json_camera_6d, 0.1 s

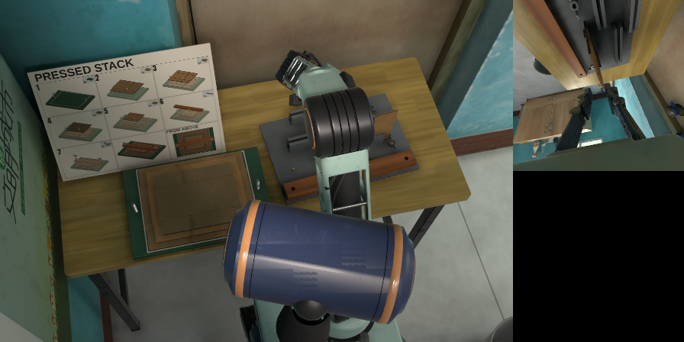R 251 -142 1442, 61 20 76, -27 -86 44, 30. Camera 2163, 0 -45 -89
{"arm": {"position": [0.251, -0.142, 1.442], "rotation": [-0.743, 0.474, 0.472, -0.267, -0.857, 0.440], "gripper": 0.030}}

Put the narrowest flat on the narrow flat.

{"arm": {"position": [0.265, -0.147, 1.450], "rotation": [-0.740, 0.474, 0.477, -0.272, -0.860, 0.433], "gripper": 0.030}}
